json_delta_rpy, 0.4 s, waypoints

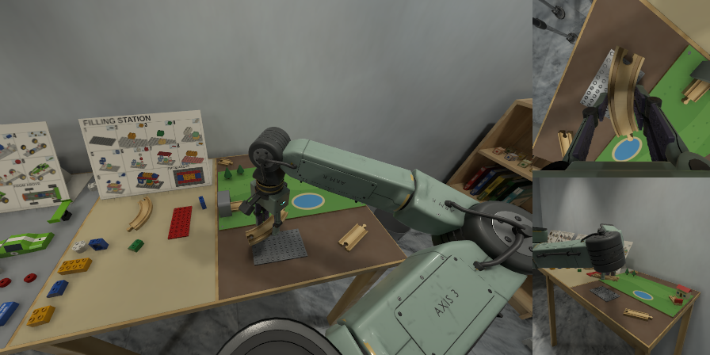R 562 54 103, 0 0 -100, 61 79 0, 40. Base. Camera 240 13 554, 75 11 -65, 15 -99 0

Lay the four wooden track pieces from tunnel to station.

{"arm": {"position": {"x": -0.4, "y": -0.3, "z": 0.5}, "grip": 0.23}, "base": {"forward": 41.9, "left": 69.0, "turn_left": -4.0}}
